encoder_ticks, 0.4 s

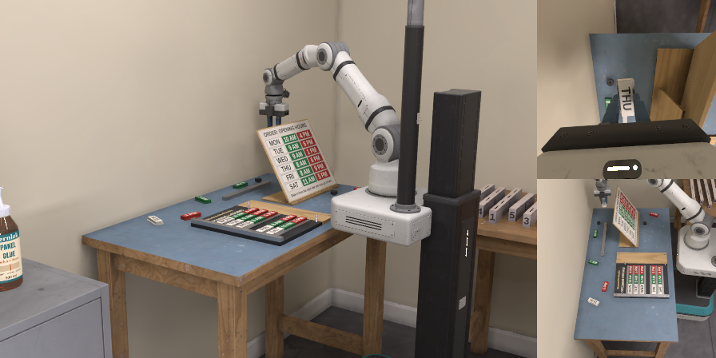R joints 15 45 66 -2 68 -116, 709 -186 209, 1 -4 -100, -98 -20 0, 23. Torso joints 545. Base. Camera -1015 1860 669, 63 -74 -24, -76 -65 0
2222,2563,2797,2022,2817,729,23,545,0,0,2048

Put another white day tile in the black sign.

2184,2420,2873,2036,2907,1178,0,545,0,0,2048
